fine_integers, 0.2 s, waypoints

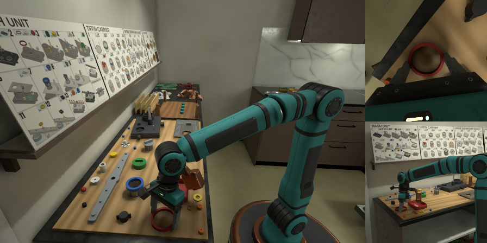R 635 214 27, 9 12 -99, 81 -59 0, 85. Camera 574 646 579, 1 -91 -42, -100 -2 2
63452,21376,2656,-27324,-13936,-2026,8456

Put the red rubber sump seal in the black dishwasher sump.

63431,21355,5227,-27314,-13935,-2041,7575
